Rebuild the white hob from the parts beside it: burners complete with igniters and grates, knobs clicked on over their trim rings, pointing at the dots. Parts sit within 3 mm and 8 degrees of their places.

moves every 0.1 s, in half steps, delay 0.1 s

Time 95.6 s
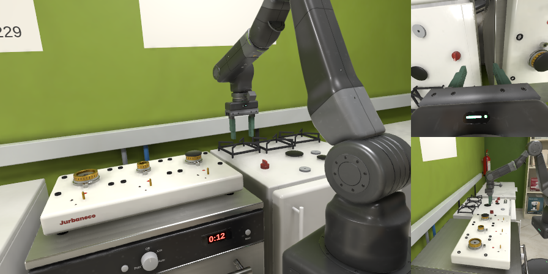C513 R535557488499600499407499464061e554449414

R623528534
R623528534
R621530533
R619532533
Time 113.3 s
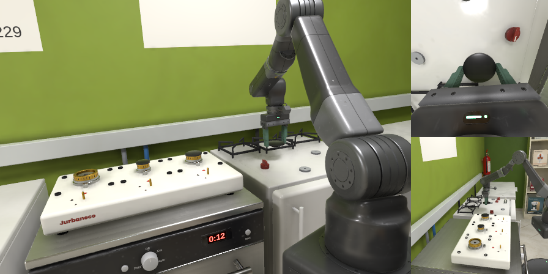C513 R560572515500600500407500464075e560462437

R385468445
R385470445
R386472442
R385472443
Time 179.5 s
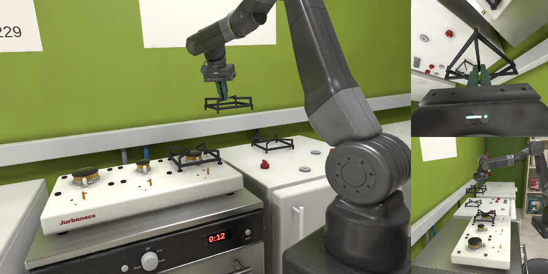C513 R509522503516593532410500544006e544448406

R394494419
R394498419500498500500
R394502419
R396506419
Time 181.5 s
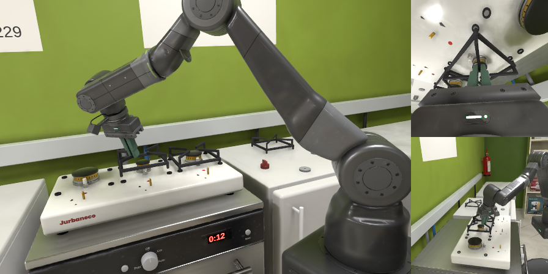C513 R439557451515593533409500541006e505466392

hold
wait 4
R506496500
hold
hold
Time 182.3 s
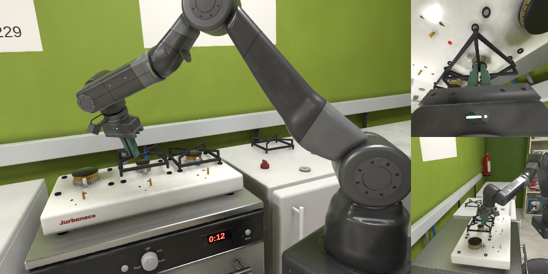C513 R439557451515593533409500541006e505465392

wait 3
R504496501
hold
hold
R502496499
hold
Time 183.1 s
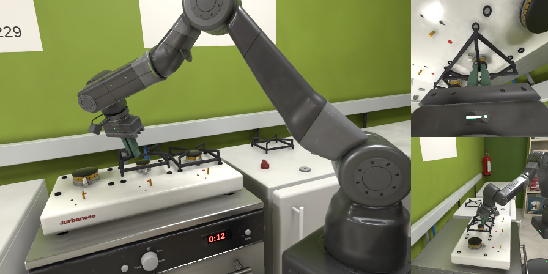C513 R439557451515593533409500541006e505465392

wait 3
R504506499504498499500
R504518501
R502522501
R502516501
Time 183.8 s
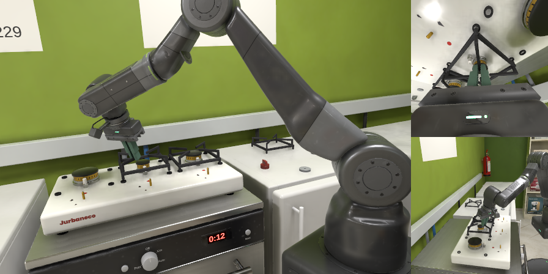C513 R439560451515593534408500540006e504466392

hold
R504500499
hold
hold
R502502499500500500514
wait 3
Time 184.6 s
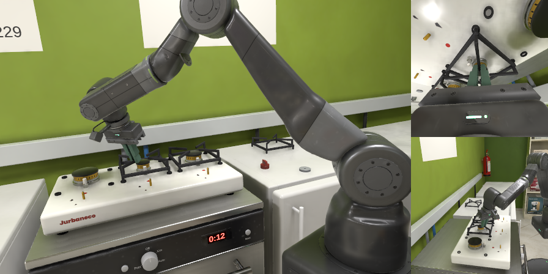C513 R439561451515593534409500540006e504467393

hold
hold
hold
hold
R506472500500498500500
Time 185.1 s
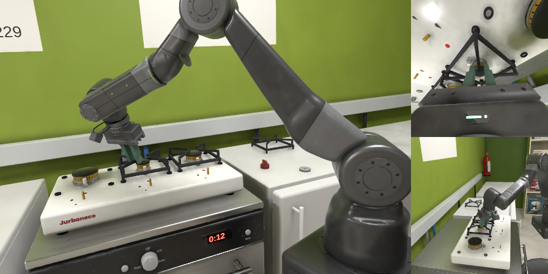C513 R439562451515593534409500540020e503467393

R512448507498494501500
R540438530497484503500
R569446554495474504510
R590460571492470502500
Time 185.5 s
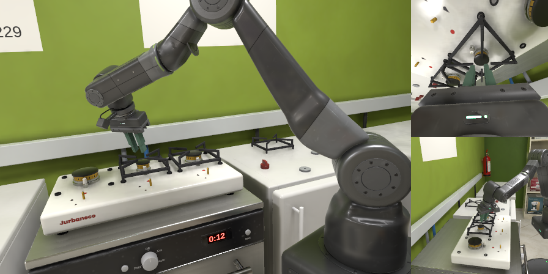C513 R447551457510594533405500530020e513460394

R598478577492470500500
R601492578492470500500
R603498578492468502500
R605500579494468500500
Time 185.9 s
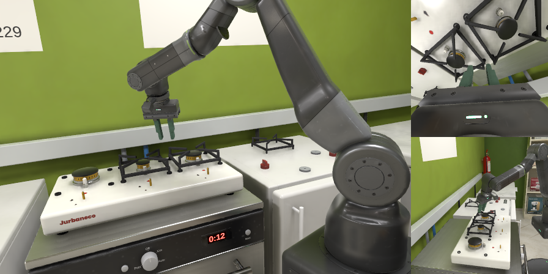C513 R468549474502596529400500507030e528453400

R605504579494468500500
R603508578493470498500
R603510578493470498500
R602512576493468498500
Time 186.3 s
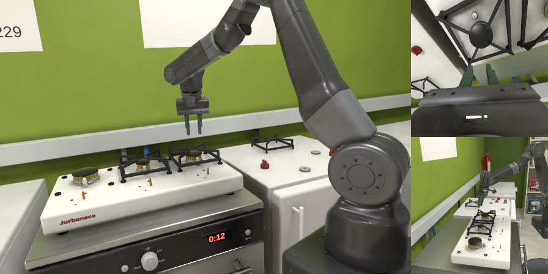C513 R490550491496597523401500484030e537451408

R603514578493468498500
R603514578493468498500
R602516576493468496500
R602518576493468496500
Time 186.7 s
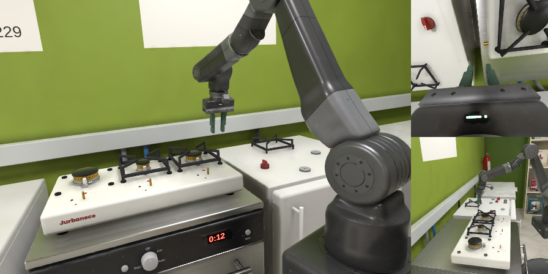C513 R512554507493598516408500461030e544454420

R602520576494470495500
R602520576494470495500
R602520576494468495500
R602522576494468495500
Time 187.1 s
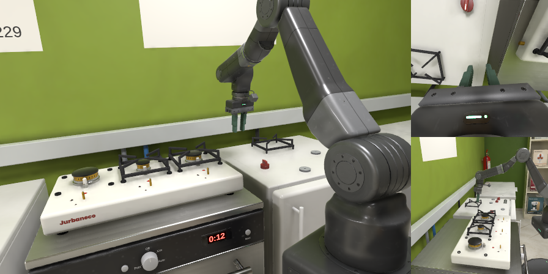C513 R534558524492599509419499441030e551462434

R604522575496468493500
R602524576496468493500
R602526576496470493500
R602528576496470493500
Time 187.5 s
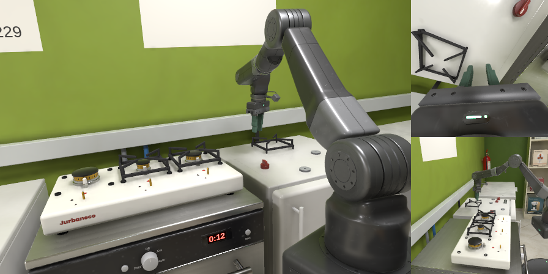C513 R556564540495600504435499424030e559475450

R602526574496470495500
R594528568498470494500
R583528561498474494500
R559524545499484496500
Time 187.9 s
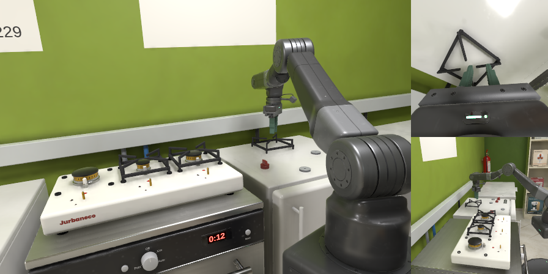C513 R576570555498600500453499412030e567493464

R540518528
R518508511501498498500
hold
hold
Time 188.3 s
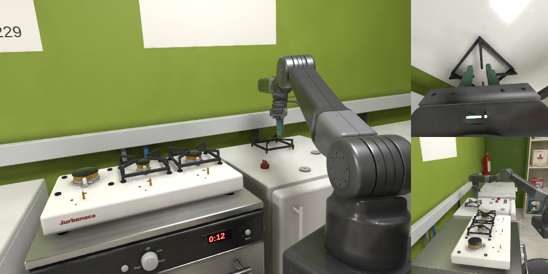C513 R582573559500600499456499410030e569500468

hold
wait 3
R496496495
hold
R497498497
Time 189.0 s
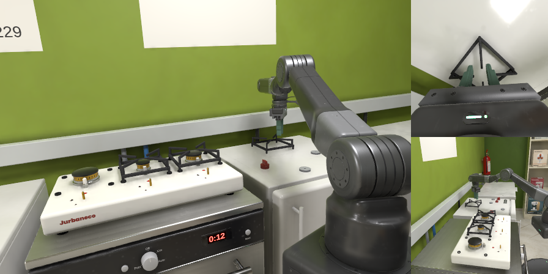C513 R581573559500600500455500410030e569499468

hold
hold
hold
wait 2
R498512492500502500500
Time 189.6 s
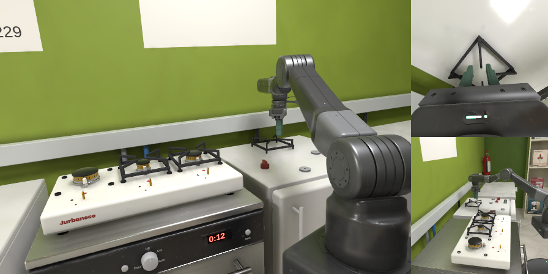C513 R581573559500600500455500411030e569500468

R495528489
R495532491
R497524497
R499514498
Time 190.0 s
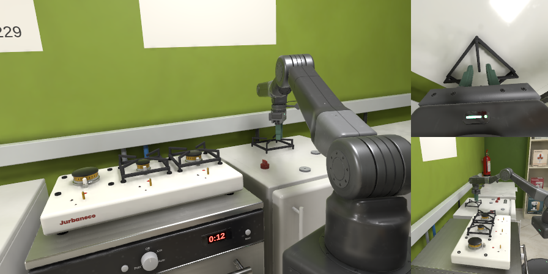C513 R580579558500600499455499411030e569500468

hold
hold
R499496496502500499470
hold
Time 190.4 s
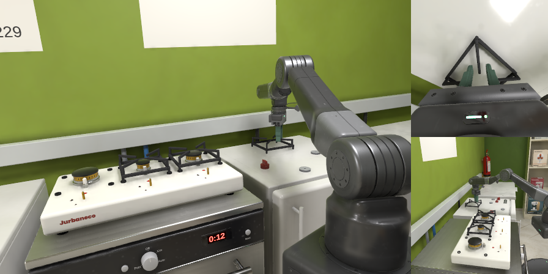C513 R580580558500600500455500411030e569500468

hold
hold
hold
hold
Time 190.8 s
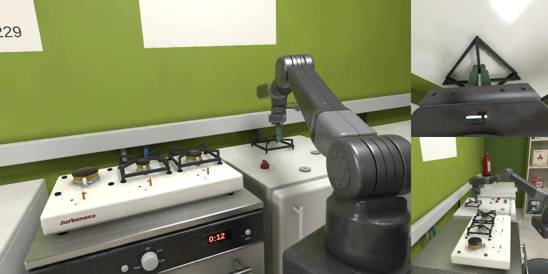C513 R580580558500600500455500411006e569499468

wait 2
R488478489
R472458477
R444438459
R419434441501500502500
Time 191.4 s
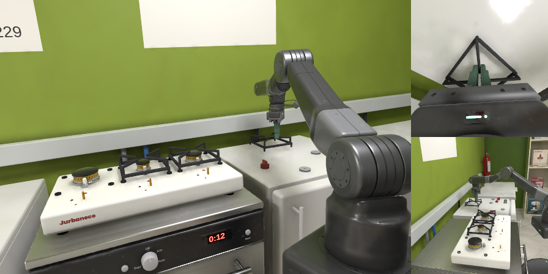C513 R574573554500600500455500411006e566492463

R404436431
R403444427
R403448427500498500500
R401450428
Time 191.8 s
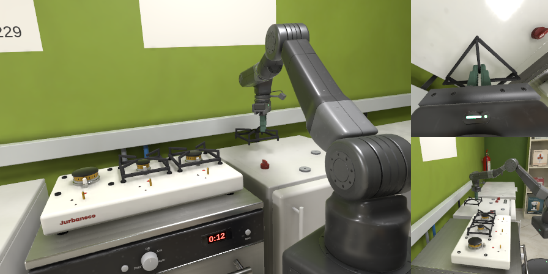C513 R554562539500600500455500411006e556475450

R399452428
R400454426499498502500
R400454426
R398456426
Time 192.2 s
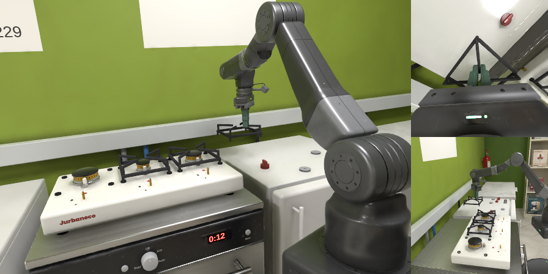C513 R532553524500600500456500410006e548465437

R396458427
R398460424
R400462424501498502500
R398462426
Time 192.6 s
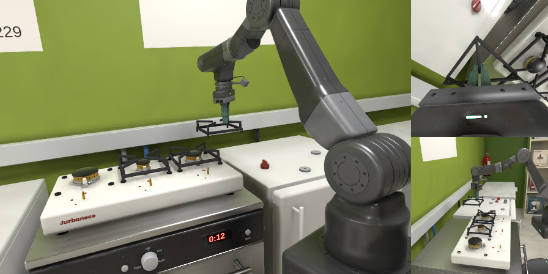C513 R510545509500600500456500410006e541459425

R398464424
R398468424500498500500
R398470424
R396470425
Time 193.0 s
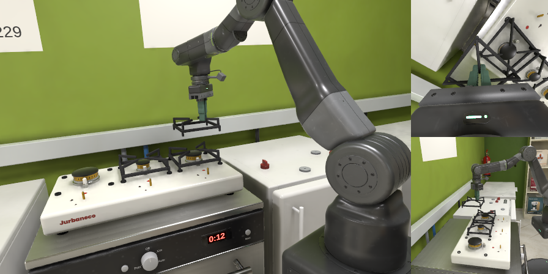C513 R488538493501600500458500409006e534456416

R396472425
R396476425
R398480424501498502500
R398482424
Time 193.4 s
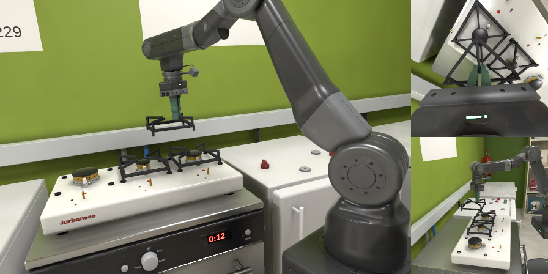C513 R465534477501600500458500409006e525457409

R396486425
R396490425
R396496425
R398502424499498502500
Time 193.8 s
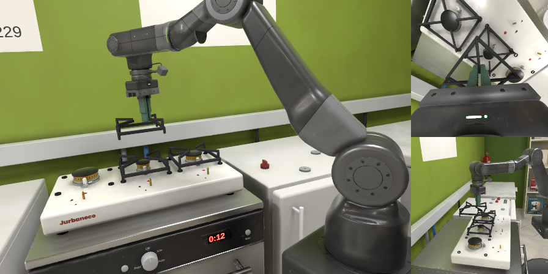C513 R442532462501600500458501409006e514462403

R398512424
R401524428501498502500
R406542430
R414558438
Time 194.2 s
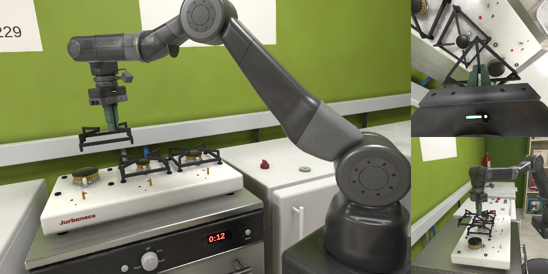C513 R420538446501600500459501409006e499473398

R436574453
R459582468
R480568483
R494546493
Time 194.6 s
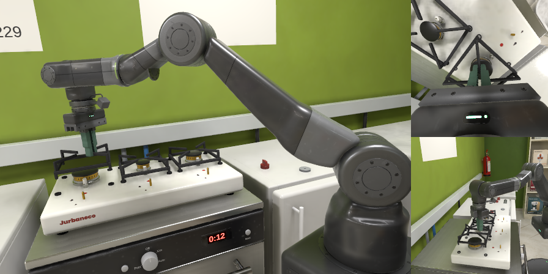C513 R409555438501600500459500409006e491482396

R501520498
hold
hold
hold
R502496501
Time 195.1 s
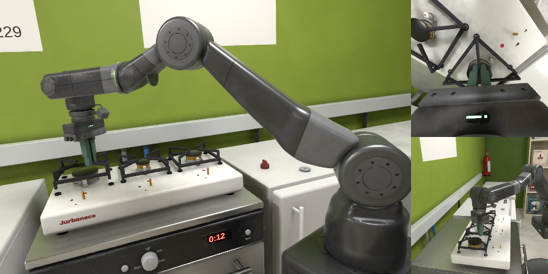C513 R409558438500600500459500409006e490482396

hold
hold
R505496503
hold
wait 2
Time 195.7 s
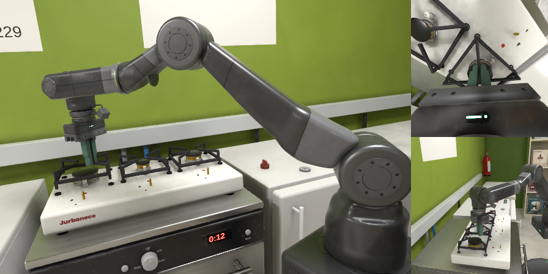C513 R409558439500600500459500409006e490482396

hold
hold
hold
hold
hold
R504494499
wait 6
R502506499501500502500
R501516498501500504500
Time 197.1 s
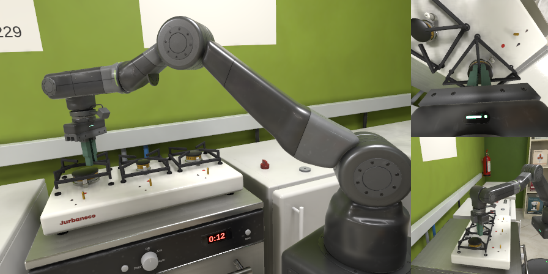C513 R409558439500600500459500409006e490482396

R501520498
R504514499
R502508501
hold
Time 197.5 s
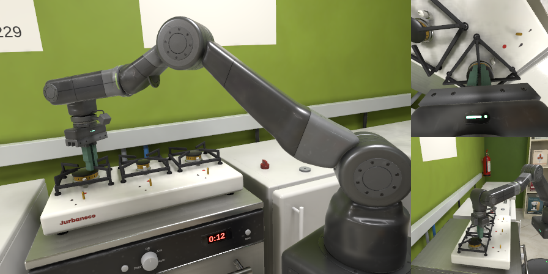C513 R409562438499600501459500409006e490482396

R502500499
hold
R504502499500500500514
hold
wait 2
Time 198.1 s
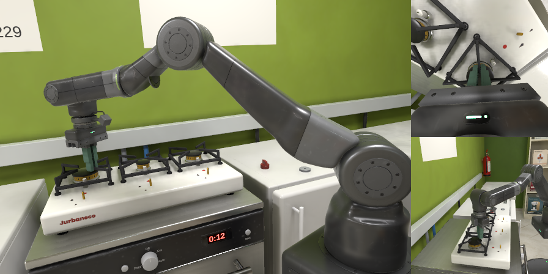C513 R409562438499600500459500409018e490483396

hold
R502496499
hold
hold
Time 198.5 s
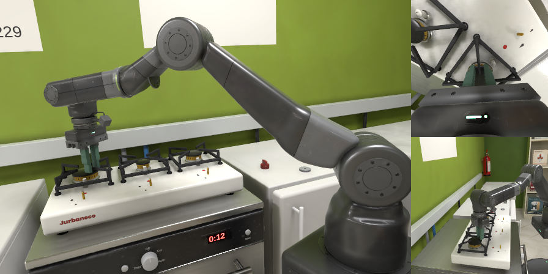C513 R409563438499600501459500409020e490483396

hold
R504472501500502500500
R509444502
R523412508500506500500
R541398517500510500537
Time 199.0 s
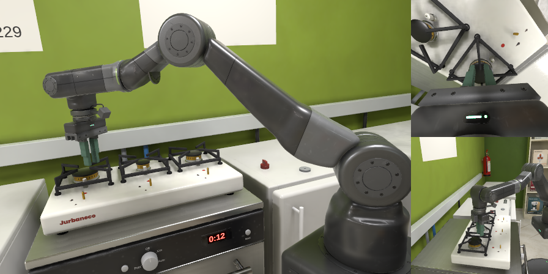C513 R411553439499600501457500410020e493479396

R568400532500512500500
R592418541500512500500
R609442549500512500500
R616462551500512500500
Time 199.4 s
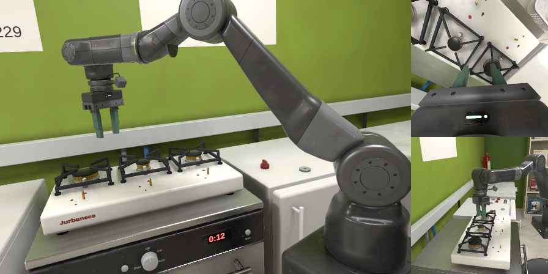C513 R429535447499600501449500414057e507465397

R621478553499512498500
R621488555499512498500
R623498555499514498500
R623504555500514500500
